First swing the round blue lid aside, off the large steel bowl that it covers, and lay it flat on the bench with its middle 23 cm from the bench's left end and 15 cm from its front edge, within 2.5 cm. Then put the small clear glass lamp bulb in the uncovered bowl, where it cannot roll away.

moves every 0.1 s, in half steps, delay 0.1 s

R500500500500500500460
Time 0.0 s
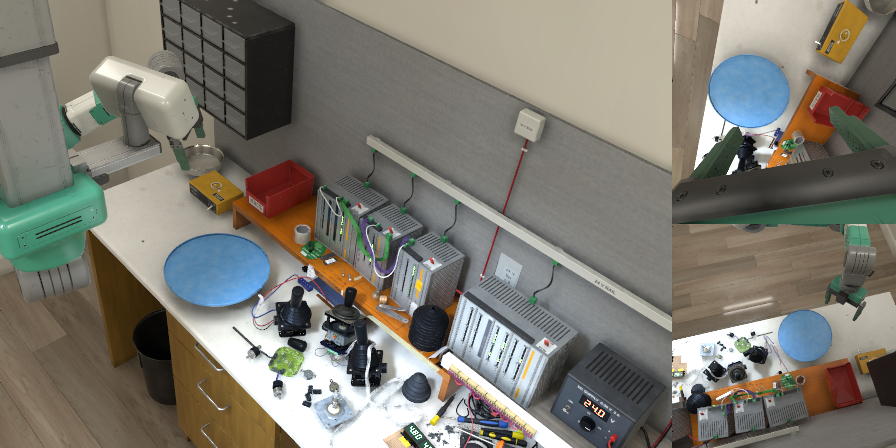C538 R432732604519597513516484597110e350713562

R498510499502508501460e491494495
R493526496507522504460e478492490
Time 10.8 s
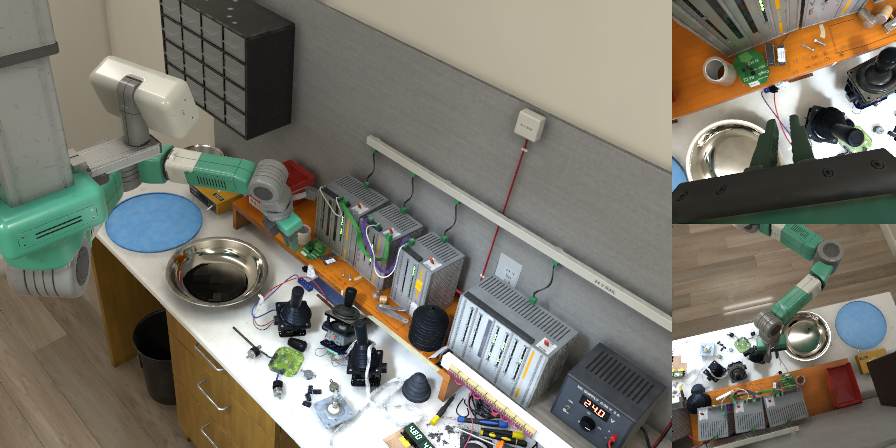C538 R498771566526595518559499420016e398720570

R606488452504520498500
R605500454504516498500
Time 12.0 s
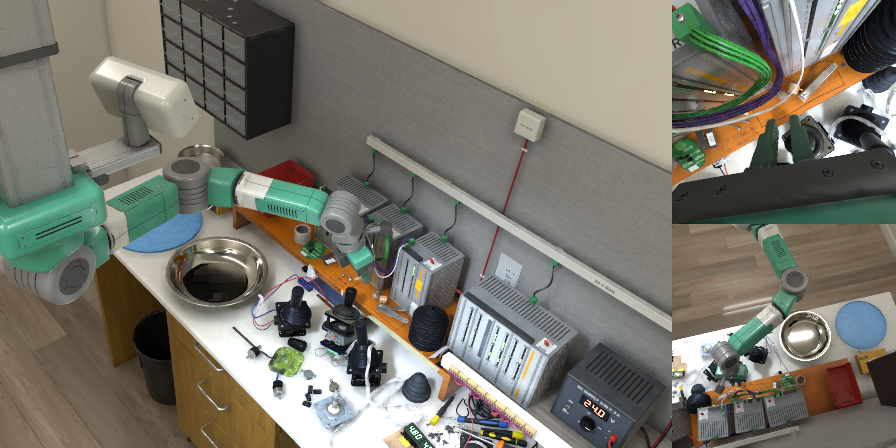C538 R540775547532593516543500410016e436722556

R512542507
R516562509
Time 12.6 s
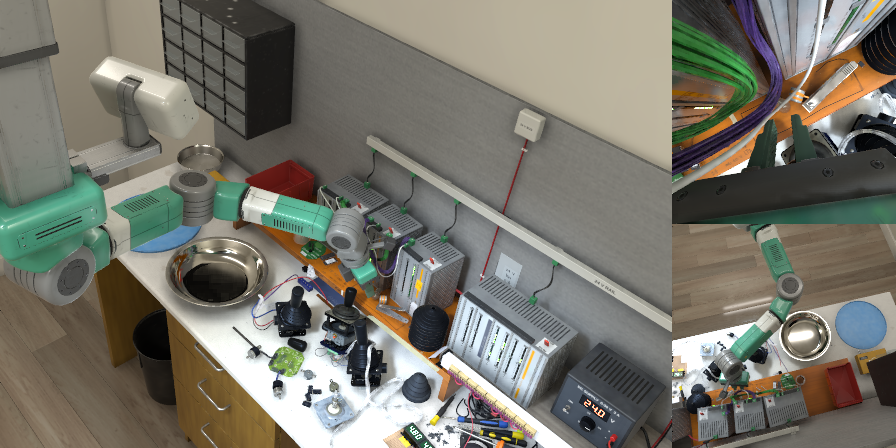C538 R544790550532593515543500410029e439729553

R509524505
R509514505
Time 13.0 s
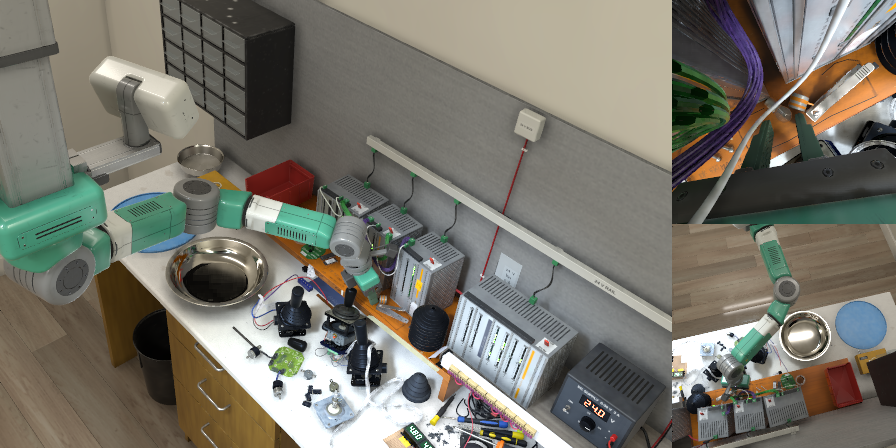C538 R546795551532593516543500410029e441732551

R511502504
hold
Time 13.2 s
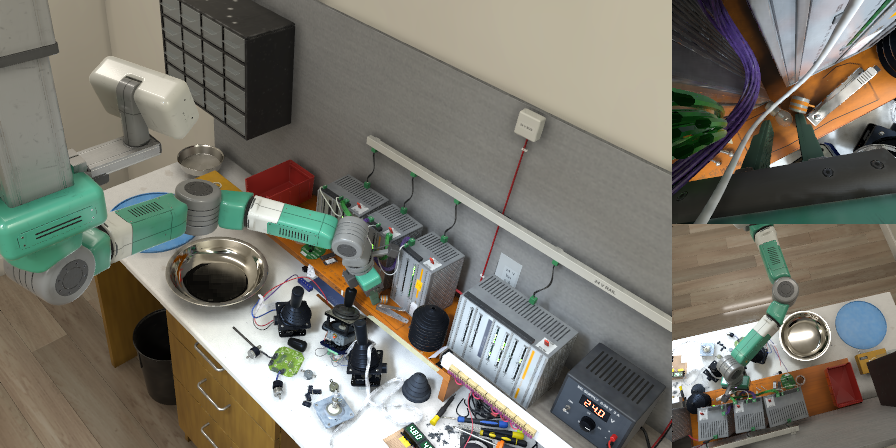C538 R547795551532593516543500410029e442732550

hold
hold
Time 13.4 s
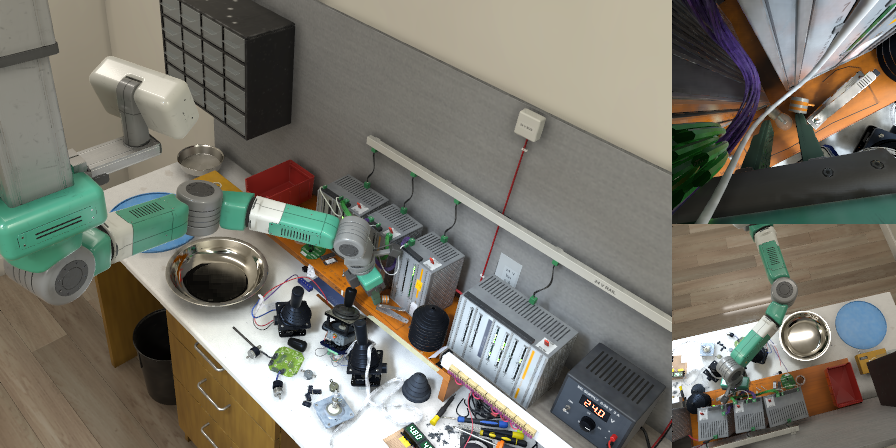C538 R548795551532593516543500410029e443732549

R501502503500500500497
hold
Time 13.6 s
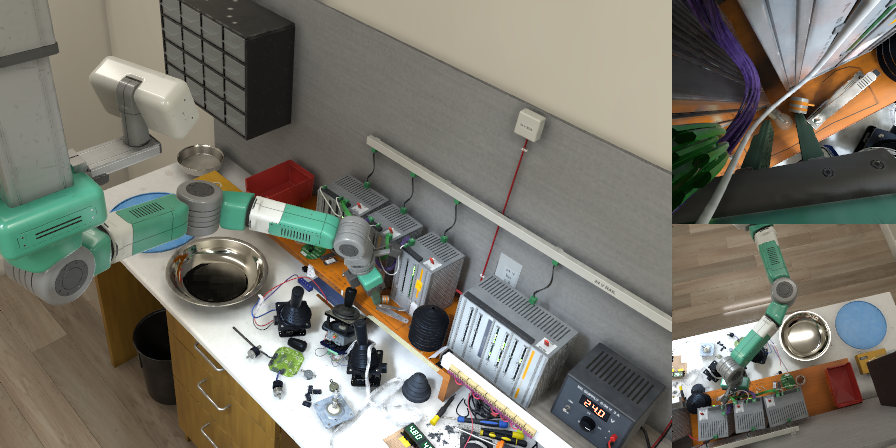C538 R548795551532593515543500410029e443732549

R502502501500500500497
hold
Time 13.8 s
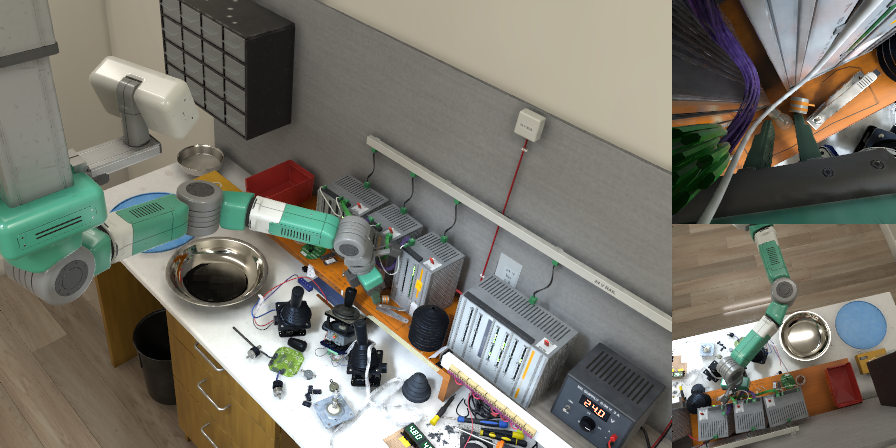C538 R548795552532593515543500410023e443732549

R502502501500500500497
hold
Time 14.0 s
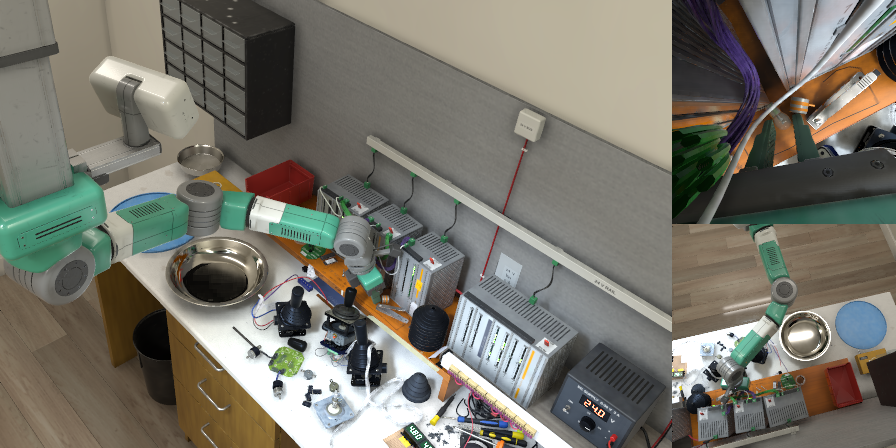C538 R548795551532593515543500410021e443732549

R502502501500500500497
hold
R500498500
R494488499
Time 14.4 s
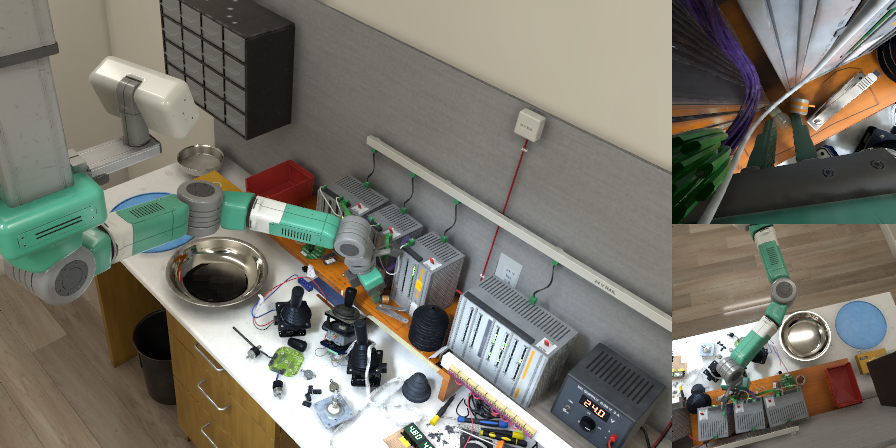C538 R548795552532593515543500410020e443732549

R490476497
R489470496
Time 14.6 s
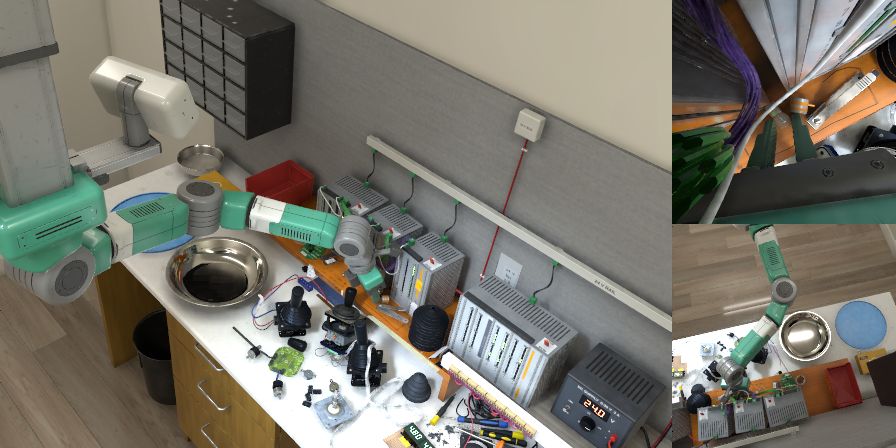C538 R548794551532593515543500410020e443731550

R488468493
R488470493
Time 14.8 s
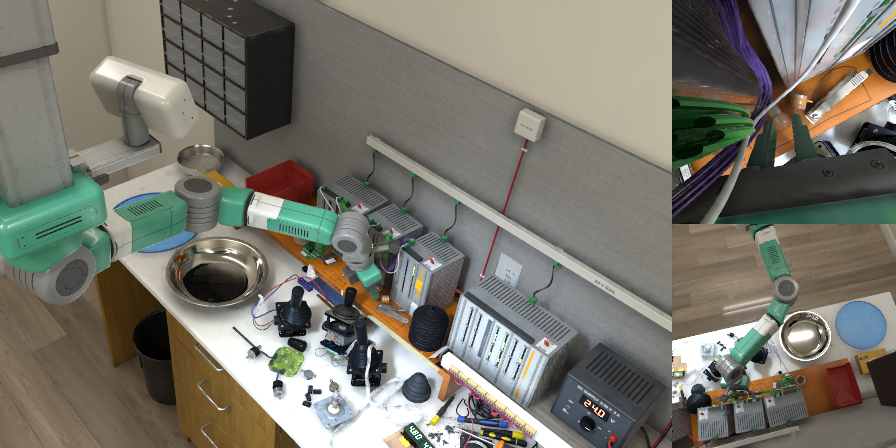C538 R546791551532593516543500410021e442730551

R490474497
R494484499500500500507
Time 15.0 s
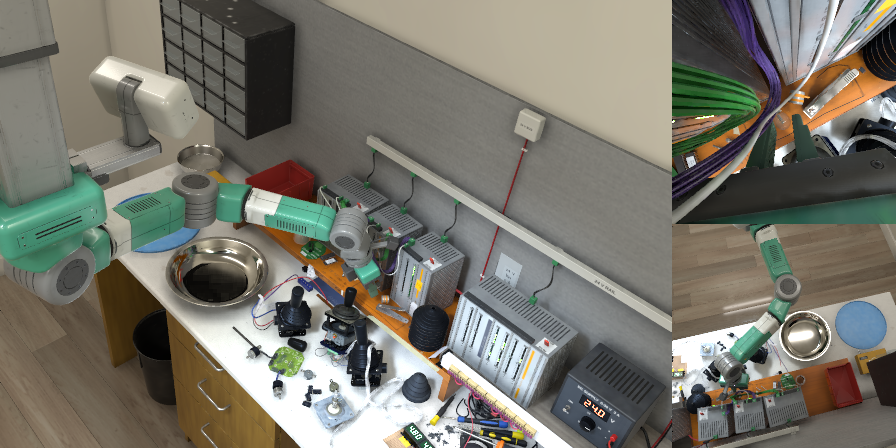C538 R545788550532593516543500410022e440728552

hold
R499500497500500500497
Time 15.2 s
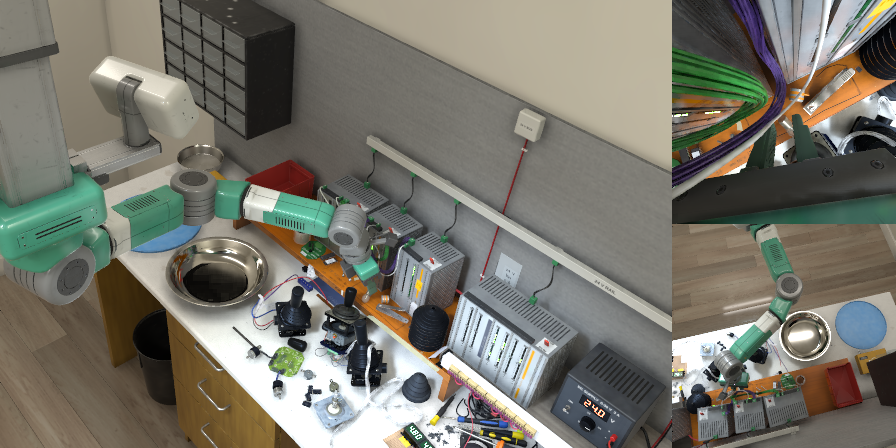C538 R544786550532593516543500410019e440727553

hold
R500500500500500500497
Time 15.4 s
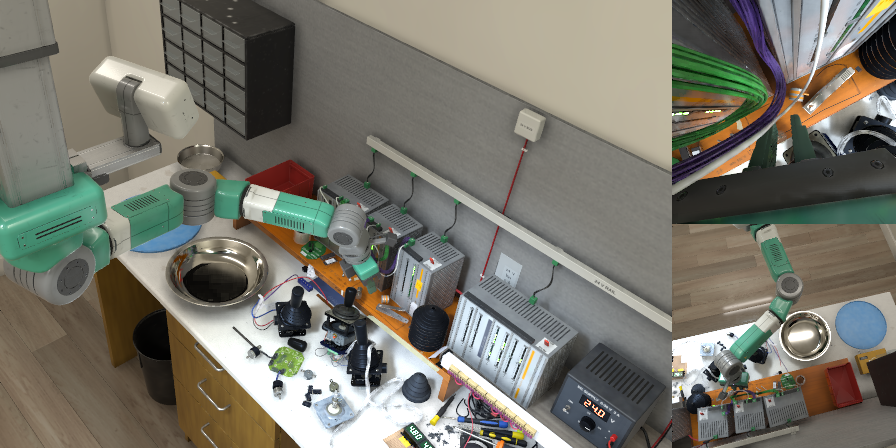C538 R544786550532593516543500410016e439727553

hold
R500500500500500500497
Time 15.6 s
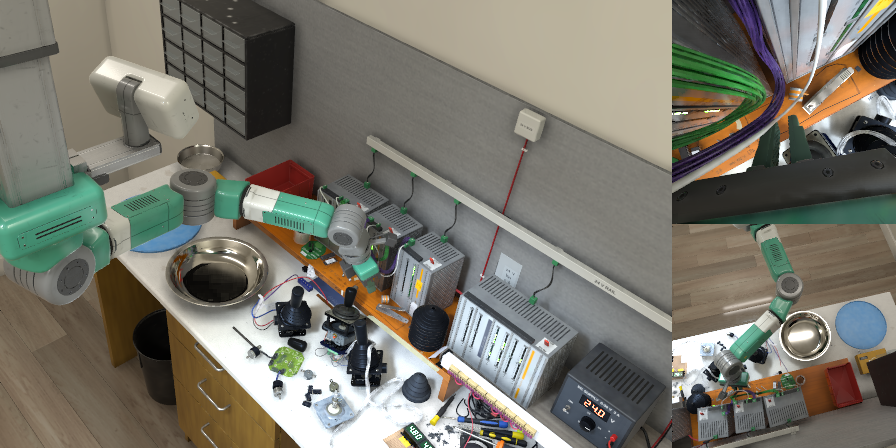C538 R544786550532593516543500410013e439727553

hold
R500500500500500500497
